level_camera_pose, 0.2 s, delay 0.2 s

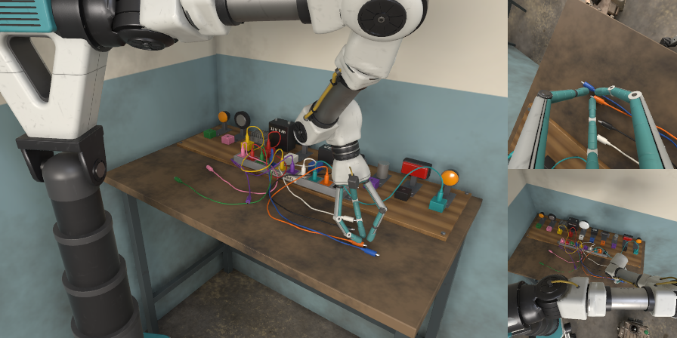R 251 566 750, 24 95 -18, -77 30 56, 13, tips 0 -15 198, 10 6 198, -11 6 198. Base. Camera 608, -1 46 89, 100 1 0
R563641437524595482423530556013t500500500i500500500m500500500 B500500500

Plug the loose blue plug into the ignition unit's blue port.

R565647436525595481424531557017t500499501i503501502m498501502
